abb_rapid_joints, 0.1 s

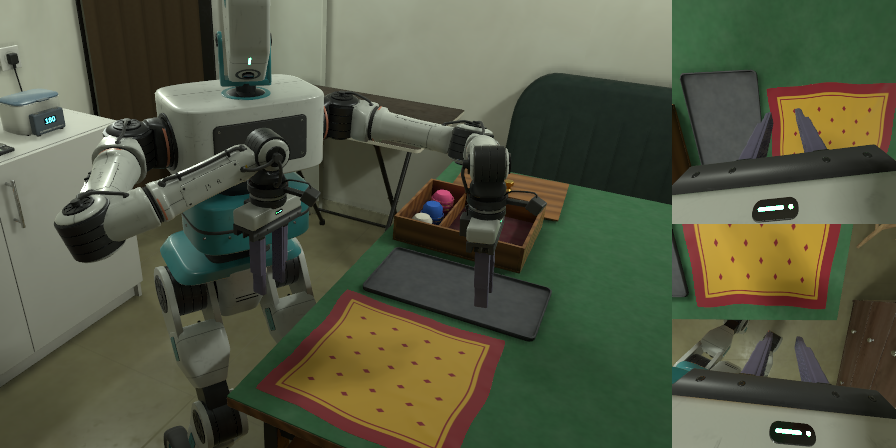R joints 86 28 -71 118 95 -107 66, 352 -83 148, -1 -1 -100, 41 -91 0, 42. L joints 84 39 -71 82 -103 104 -102, 553 264 131, 8 7 -99, 61 -79 -1, 42. Torso joints 289. Base. Camera 1216 -467 766, -76 46 -47, 51 86 3
T_ROB_R: MoveAbsJ [85.8,27.8,-71.2,117.6,94.9,-107.0,65.8], vmax, fine, tool0;
T_ROB_R: g_MoveTo 42.1;
T_ROB_L: MoveAbsJ [84.3,39.4,-71.0,82.4,-102.8,103.6,-102.3], vmax, fine, tool0;
T_ROB_L: g_MoveTo 42.2;
Set_torso [289.0];
Set_base [0.0,0.0,0.0];

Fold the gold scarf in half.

T_ROB_R: MoveAbsJ [88.9,22.2,-77.2,112.6,94.0,-101.7,64.0], vmax, fine, tool0;
T_ROB_L: MoveAbsJ [85.8,30.4,-72.6,70.4,-105.6,100.5,-108.0], vmax, fine, tool0;
T_ROB_L: g_MoveTo 40.7;
Set_torso [292.3];
